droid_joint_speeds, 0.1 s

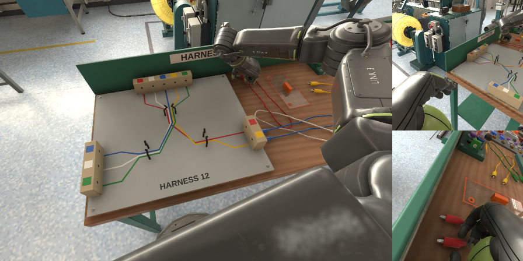R joints 89 48 -107 83 -118 98 -32, 528 -415 6, 18 -5 -98, -30 -95 0, 11, tips 17 29 106, 17 65 108, 6 44 74, -10 40 66, -21 39 60. L joints -34 109 31 60 160 -96 -42, 395 456 258, -34 -51 -79, -77 64 -8, 96, tips 15 12 123, 21 -106 124, 4 -106 125, -13 -107 122, -28 -104 102. Torso joints 410. Base. Head -23 57. Camera 87 -26 486, 51 -21 -84, -39 -92 0

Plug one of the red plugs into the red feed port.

[-0.05, -0.02, -0.01, -0.05, -0.02, -0.06, 0.00, 0.89, 0.000, 0.000, 0.000, 0.000, 0.000, 0.000, 0.000, 0.000, 0.000, 0.000, 0.000, 0.000, 0.000, 0.000, 0.000, 0.01, 0.00, 0.00, 0.01, 0.00, 0.00, 0.00, 0.00, 0.000, 0.000, 0.000, 0.000, 0.000, 0.000, 0.000, 0.000, 0.000, 0.000, 0.000, 0.000, 0.000, 0.000, 0.000, 0.000, 0.000, 0.000, 0.00, 0.00, 0.00]
